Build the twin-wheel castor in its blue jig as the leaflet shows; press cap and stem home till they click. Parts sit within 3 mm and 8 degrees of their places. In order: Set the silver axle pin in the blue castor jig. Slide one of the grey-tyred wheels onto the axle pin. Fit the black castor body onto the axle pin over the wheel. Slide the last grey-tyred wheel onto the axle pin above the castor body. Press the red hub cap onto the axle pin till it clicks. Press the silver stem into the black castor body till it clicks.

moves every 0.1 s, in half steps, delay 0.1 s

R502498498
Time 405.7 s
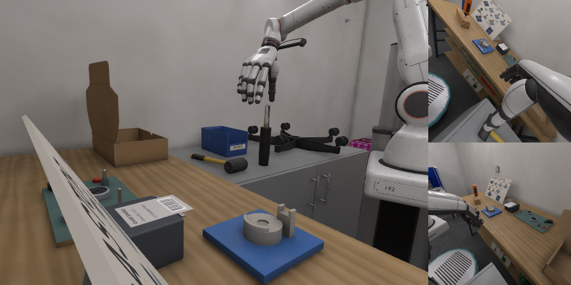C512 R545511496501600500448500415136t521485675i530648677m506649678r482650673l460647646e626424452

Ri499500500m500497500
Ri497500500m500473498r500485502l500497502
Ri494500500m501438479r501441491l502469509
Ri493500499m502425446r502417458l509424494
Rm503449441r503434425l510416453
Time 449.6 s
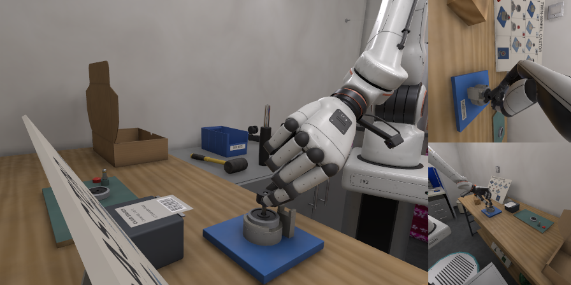C512 R528548361438575524467503406013t522541676i522585678m509564589r485561579l469560572e622421433

R502510502
R500510502
R500510502
R500510502
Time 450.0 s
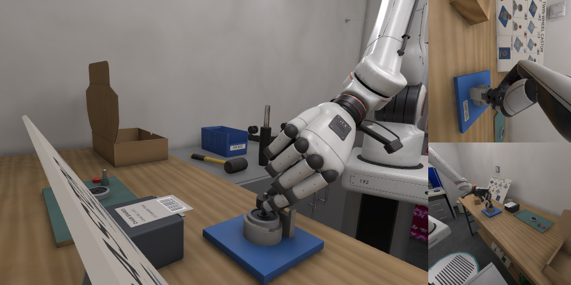C512 R528551361438575524467503406013t522541676i522585678m509564589r485561579l469560572e620422431

R500508500
R500510500
R500508500
R502508502
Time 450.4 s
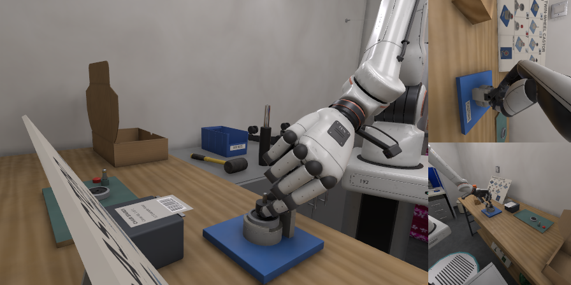C512 R528553361438575524467503406013t522541676i522585678m509564589r485561579l469560572e619422430

R502504502
hold
R500502502
hold
R500498502
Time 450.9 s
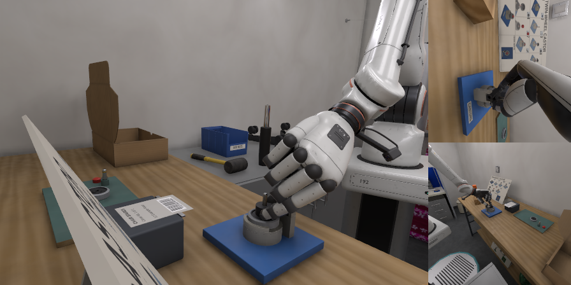C512 R528554361438575524467503406013t522541676i522585678m509564589r485561579l469560572e618423429

hold
hold
hold
hold
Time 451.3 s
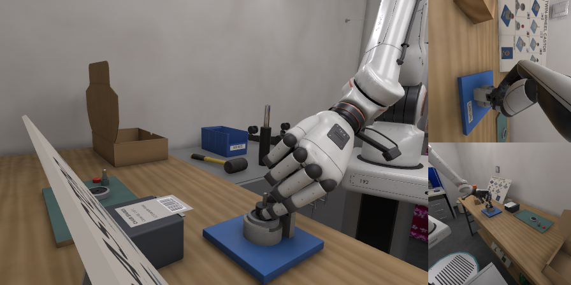C512 R528554361438575524467503406013t522541676i522585678m509564589r485561579l469560572e619423429

hold
Rt502515496i502487496
Rt501507498i501494498
R500498500t500499500i499500500
R500496500i500501500
Rt500499500i500501500
R500494502t500498500i500502500
R501490504t500497500i499503500
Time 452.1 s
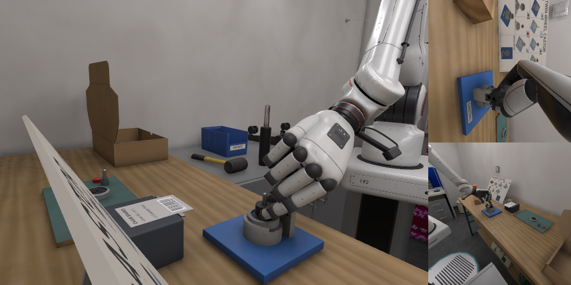C512 R528554361438575524467503406016t522539677i522587678m509564589r485561579l469560572e619423429

R501474504t500492500i499512500m500500503r500499502l500500503
R497456505t500488500i500516500m500498510r500497509l501497507
R487440507498500500500t500484500i500518500m500499507r500498506l500498504
R474436513496500499500t500483500i500517500m499499511r501496506l501498506
